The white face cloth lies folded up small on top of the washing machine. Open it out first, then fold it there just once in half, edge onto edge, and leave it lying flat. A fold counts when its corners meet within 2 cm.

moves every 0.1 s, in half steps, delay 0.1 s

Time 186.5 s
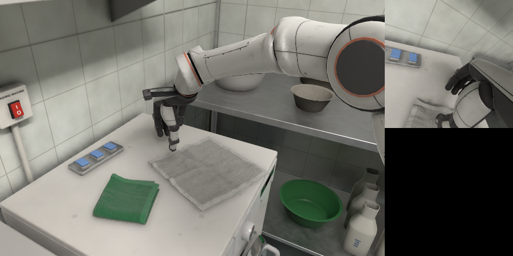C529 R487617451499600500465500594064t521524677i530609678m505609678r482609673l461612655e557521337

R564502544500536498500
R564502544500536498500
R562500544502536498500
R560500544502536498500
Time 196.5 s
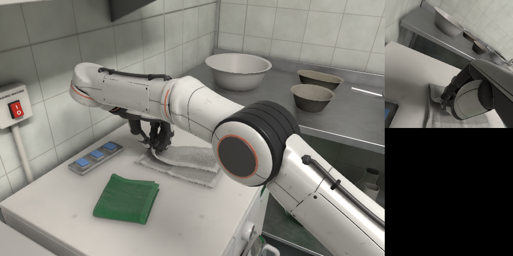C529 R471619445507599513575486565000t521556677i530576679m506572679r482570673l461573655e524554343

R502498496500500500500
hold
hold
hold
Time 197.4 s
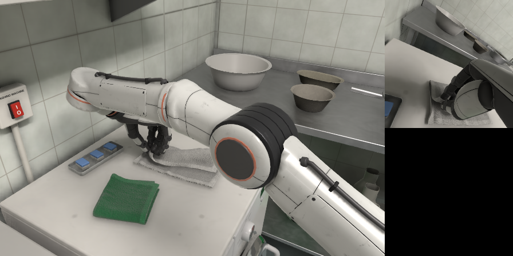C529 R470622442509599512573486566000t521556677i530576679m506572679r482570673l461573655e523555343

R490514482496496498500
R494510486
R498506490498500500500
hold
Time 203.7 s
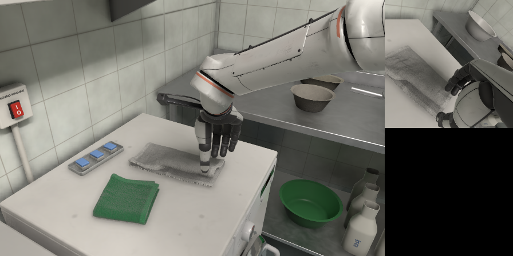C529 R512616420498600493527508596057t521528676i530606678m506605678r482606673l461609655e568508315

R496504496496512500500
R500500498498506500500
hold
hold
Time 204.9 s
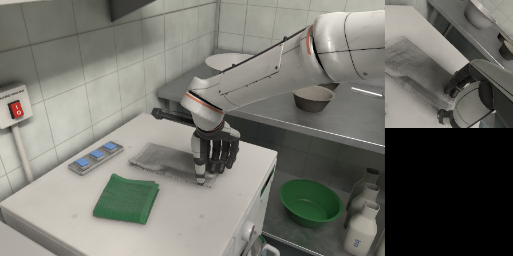C529 R512627420497600492530509595039t522535677i530595678m506596677r482596673l461598655e564510320

R504500504t500504500i500495500m500496500r500495500l500495500
R504500504t500504500i500495500m500496500r500495500l500495500
R504500504t500504500i500495500m500496500r500495500l500494500
R504500504t500504500i500495500m500496501r500495500l500494500
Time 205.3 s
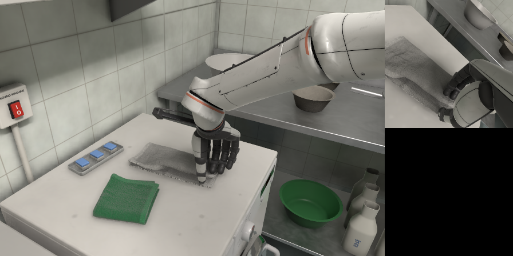C529 R512627421497600492530509595029t522540677i530589678m506590677r482589673l460592655e564511320

R504500504t499505500i500495500m500496501r500495500l501494500
R504500504t499505500i500495500m499496501r500495500l501494500
R504500504t500505500i500495500m499495500r500495500l500494500
R504498504t500505500i500494500m500495500r500495500l500495500
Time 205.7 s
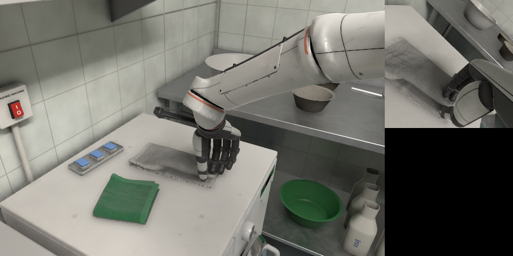C529 R513627423497600492530509595017t521546677i530583678m506584678r482583673l461584655e564511321

R504498504t500505500i500494500m500495500r500495500l500495500
R504500504t500505500i500494500m500495500r500495500l500494500
R504500504t500505500i500494500m500495500r500495500l500494500
R504500504t500505500i500494500m500495500r500495500l500494500
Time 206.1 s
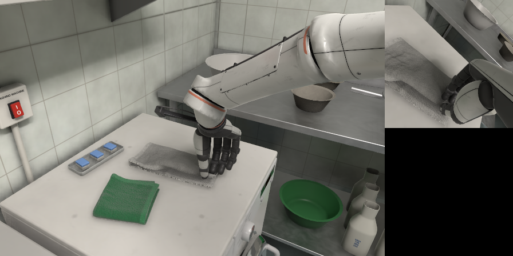C529 R513627424497600492530509595005t522551677i530576679m506578678r482577673l461577655e564511322

Rt500506500i500493499m500495500r500495500
R502500500t500506500m500495500r500495500
Rt500508499m500494500
Rt500509497i500495498m500498499
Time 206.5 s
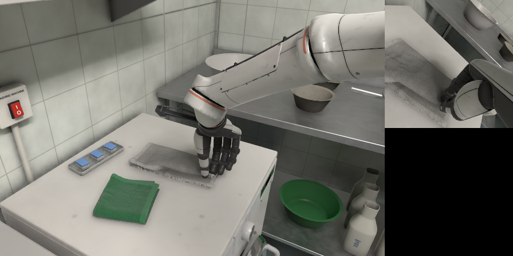C529 R513627424497600492530509595000t522553678i530572679m505573679r482571673l461573655e564511322

Rt502523492i499487495m501495497
Rt503535486i498481492m501492495
Rt504535484i498480491m501490495
Rt504534485i497480491
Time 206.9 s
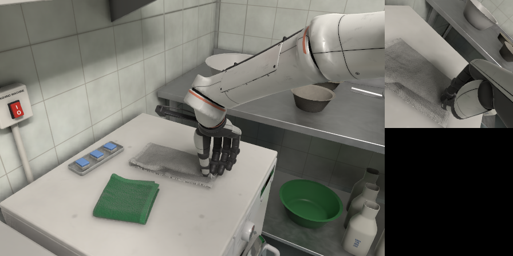C529 R513627424497600492530509595000t520560676i528572678m506573678r482570673l461573655e564511322

hold
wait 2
R502496498
R502484498
R502472500
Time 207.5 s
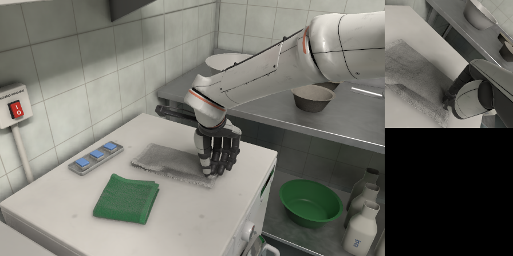C529 R513626424497600492530509595000t517560676i524573678m506571677r482570673l461573655e564511321

R502476500
hold
hold
hold
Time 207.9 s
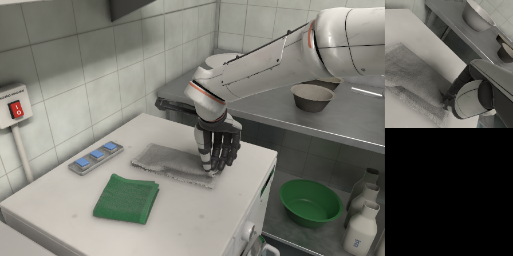C529 R513623424497600492530509595000t517560676i524573678m506571677r482570673l461573655e565511321

hold
R502492496504500500500t507527488i504481493m500496497r500503500l499503500
R500484494508500498500t505503497i504499499m500508501r500510500l498513502
R498476490512500496500t505482501i502524501m500524502r499533501l500526501
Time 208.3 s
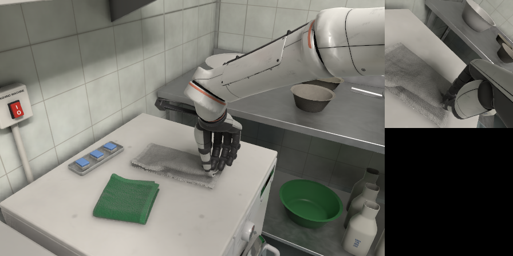C529 R513622424498600494530507595000t519561675i528573679m506572677r482572673l460574655e565510319

R498474486512500496500t503470502i500530500m500530502r500529501l501527500
R500476488512500496500t501466502m500521500r501518499l501519499
R500482492508500498500t499479500i501517499m500516499r501511499l502512499
R500490496i501508499r500508499l501509499
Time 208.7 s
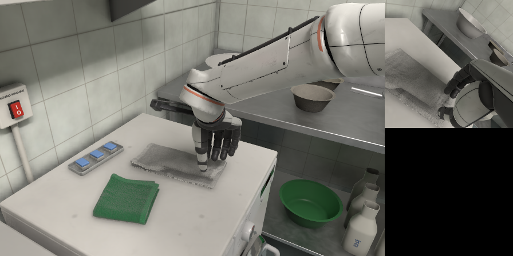C529 R513617423501600503530497595050t522530677i529602679m506601678r482601673l460604656e566508315

hold
R502500498500500500500
hold
hold
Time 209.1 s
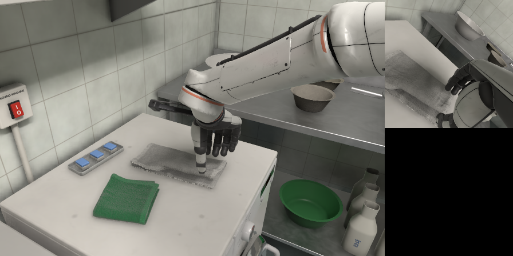C529 R513617422501600503530497595062t521525676i530608678m506608678r482609672l461611655e566508315

hold
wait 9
R502514500494500502500t500506500i500495500m500495500r500495500l500496500
R500532500490500504500
R500544500488500504500i500495500m500495500r500495500l500496500
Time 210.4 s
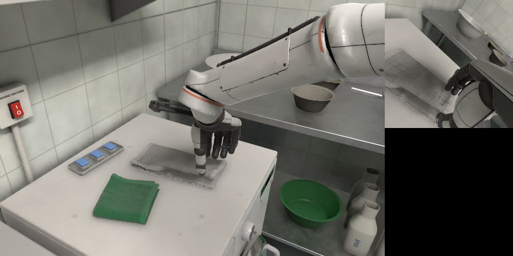C529 R512620422499600499530501595054t521529676i530604678m506604678r482605672l461608655e565509317

R502542498490500502500t500504500i500495500m500495500r500495500l500496500
R502532498m500495500r500495500l500495500
R502518498498500502500t500503500i500495500m500495500r500495500l500495500
R504506500t500503500i500495500m500495500r500495500l500495500
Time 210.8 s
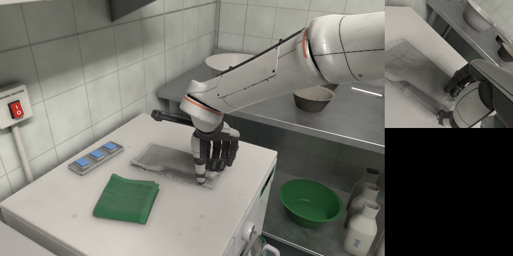C529 R512628422498600494530506595045t522533676i530599678m506599678r482600672l461603655e563511320

R504502502t500503500m500495500r500495500l500495500
R504502504t500503500i500496500m500495500r500495500l500495500
R504502504500500500500t500503500i500496500m500495500r500495500l500495500
R504502502t500504500i500496500m500495500r500495500l500495500
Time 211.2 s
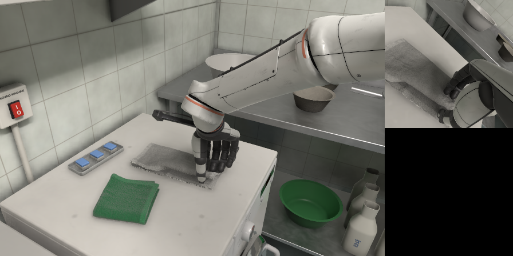C529 R513628423498600494530506595035t522536676i530593678m506592678r482593672l461597655e563511321

R504502502i500496500m500495500r500495500l500495500
R504502504t499504500i500496500m500495500r500495500l500495500
R504500504t499504500i500496500m500496500r500495500l500495500
R504500502t500504500i500497500m500496500r500495500l500495500
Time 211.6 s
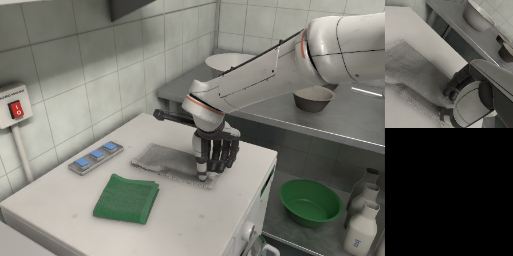C529 R513628424498600494530506595025t521541676i530587678m506586678r482587672l461590655e563511322

R504502502t500504500i500497500m500496500r500495500l500495500
R504500504t500505500i500497500m500496500r500495500l500495500
R504500504i500497500m500496500r500495500l500495500
R504500504t500505500i500497500m500496500r500495500l500495500
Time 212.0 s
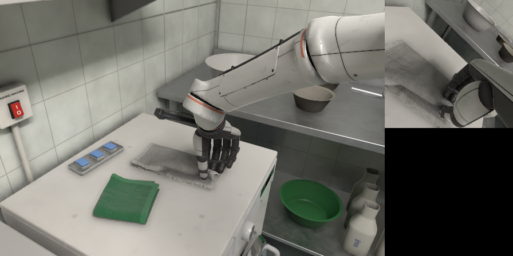C529 R513628425498600494530506595015t521546677i530583677m506581677r482581673l461584655e563512322

R504500504t500505500i500497501m500496500r500495500l500495500
R504500502t500505500m500496500r500495500l500495500
R504500502t500505500i500497501m500496501r500495500l500494500
Rt500506500i500496500m500496500r500495500l500494500
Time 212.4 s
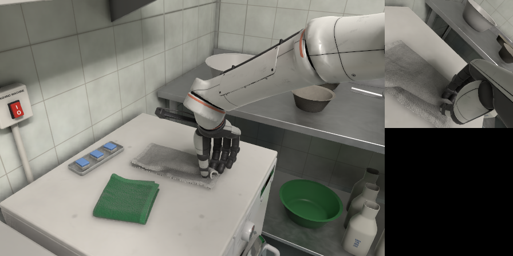C529 R514628426498600494530506595006t521550677i529578678m506577678r482574673l460577655e563512323

Rt500506500i500495500m500495500r500496500
Rt500507500i500494500m500494500r500497500
Rt500504499i500494500
Rt500507498i500496499m500498499
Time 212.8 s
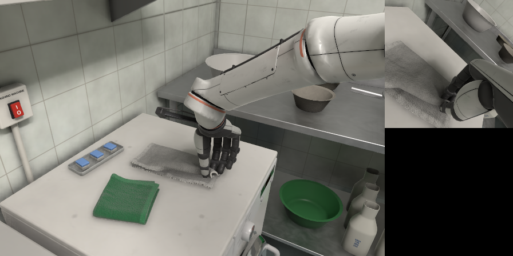C529 R514628427498600494530506595002t521550679i530575679m506573679r482570673l461573655e563512323

Rt501522493i500490496m500494496
Rt503535488i499485494m501491496
Rt504545482i498481491m501489494
Rt504544482i498482492m501490495
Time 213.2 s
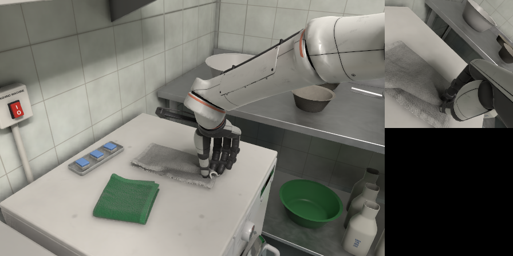C529 R514628427498600494530506595000t521551678i529572678m506571678r482570673l461573655e563512323

Ri498481492
R502496500498500500500
R502490502494500502500
R506482506490500504500
